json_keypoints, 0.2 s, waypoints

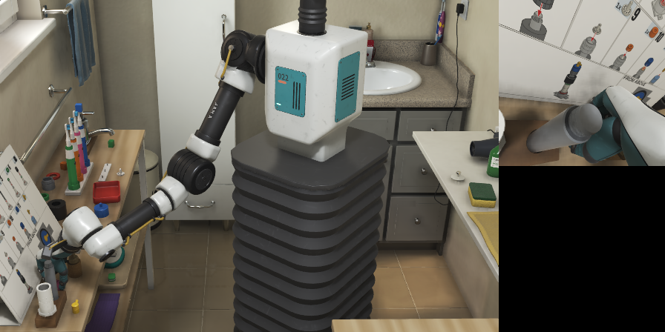R 497 -415 23, 0 0 -100, 18 -98 0, 16, tips 15 25 125, 15 69 126, 6 43 75, -10 40 66, -21 39 60. Base. Camera 1263 836 1040, -70 -56 -44, -63 78 0
{"arm": {"points": [497.6, -415.2, 143.0, 494.2, -397.4, 23.0, 500.5, -432.7, 23.0], "thumb": [14.9, 25.3, 124.5], "index": [15.2, 69.0, 125.7], "middle": [6.3, 43.4, 74.7], "ring": [-9.7, 40.1, 66.5], "little": [-21.5, 38.8, 59.6]}, "base": [0.0, 0.0, 0.000]}

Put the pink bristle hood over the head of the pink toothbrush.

{"arm": {"points": [497.6, -414.2, 143.5, 495.1, -401.6, 23.5, 499.9, -426.9, 23.5], "thumb": [14.9, 32.5, 124.5], "index": [15.3, 59.9, 125.8], "middle": [6.2, 43.4, 75.1], "ring": [-9.8, 39.9, 66.1], "little": [-20.7, 39.5, 59.6]}, "base": [-0.1, 0.1, 0.001]}
